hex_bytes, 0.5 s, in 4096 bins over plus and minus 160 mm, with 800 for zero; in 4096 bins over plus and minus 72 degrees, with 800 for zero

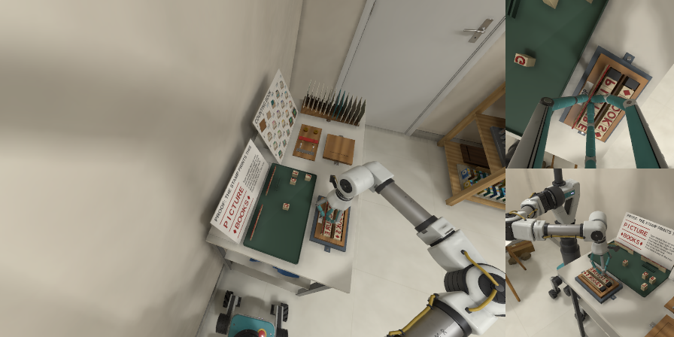R 305 875 331, -2 100 0, 94 2 -35, 7, tips 0 -10 200, 6 6 199, -7 7 199. Camera 935, 0 84 54, 100 1 0

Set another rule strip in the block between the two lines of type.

8097FE7F6800800800E298007C47FA84A8217FE7BE817800
